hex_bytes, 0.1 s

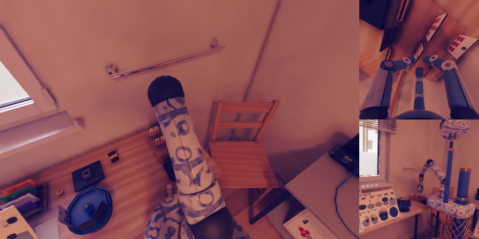R -48 707 610, 0 100 -1, -51 1 86, 20, tips 0 -18 146, 15 9 147, -15 9 146. Base. Head -29 46. Camera 1548, 0 72 69, 100 0 0

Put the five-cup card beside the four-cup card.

8007FD867800800800DBE800800800800800800800800800800800800800800
